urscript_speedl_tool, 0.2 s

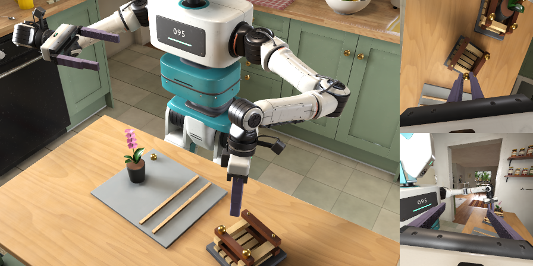R -274 570 1111, 96 7 -27, -28 13 -95, 128. L 83 815 738, -5 98 -18, -19 -19 -96, 19. Base. Camera 952, 0 61 79, 100 1 0

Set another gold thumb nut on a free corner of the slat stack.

speedl(in_tool([0.000, 0.000, 0.000, 0.00, 0.00, 0.00]), a=5) # right
rq_move(0) # right
speedl(in_tool([0.213, 0.061, -0.004, 0.34, 0.12, -1.39]), a=5) # left
rq_move(255) # left
set_base([0.000, 0.000, 0.00])
